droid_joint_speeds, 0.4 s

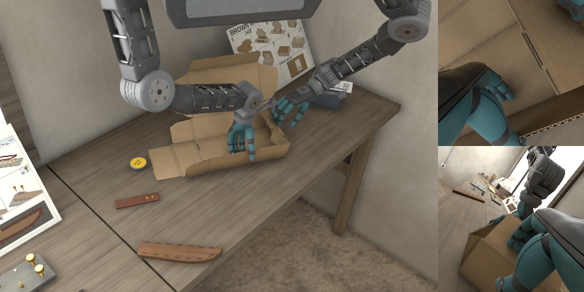R joints -6 49 -47 77 -61 67 46, 165 -230 93, -16 44 -88, -28 84 47, 51, tips 15 13 124, 21 80 126, 4 79 125, -12 81 121. L joints -16 -1 -58 76 -22 -70 78, 96 -82 37, -51 -9 -86, -83 -21 52, 60, tips 13 -12 125, 20 -84 127, 4 -90 125, -12 -93 122. Torso joints 652. Base. Camera -913 240 966, 74 -17 -65, -21 -98 1

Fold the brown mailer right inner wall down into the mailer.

[0.00, 0.00, 0.00, 0.00, 0.00, 0.00, 0.00, 0.46, 0.000, 0.000, 0.000, 0.000, 0.000, 0.000, 0.000, 0.004, 0.003, 0.000, 0.000, 0.000, 0.11, 0.01, 0.02, -0.02, 0.31, -0.09, -0.14, 0.24, -0.002, 0.089, 0.004, 0.000, -0.035, -0.003, 0.000, -0.009, 0.000, -0.002, 0.004, 0.000, 0.000, 0.000, 0.000, 0.000]
